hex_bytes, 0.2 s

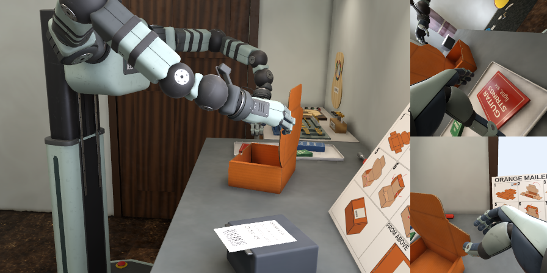R 159 188 877, 31 57 76, 94 -8 -33, 36, tips 12 15 104, 17 64 105, 3 64 105, -11 64 102. L 181 320 1341, 1 100 0, 22 0 98, 81, tips 13 25 94, 18 -103 95, 3 -103 96, -10 -104 93. Base. Camera 390, 0 25 97, 100 -1 0

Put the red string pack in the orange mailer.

8008008008008008008E580080080080080080080080080080080080081577396D80180280E000800800800800800800800800800800800800800800800
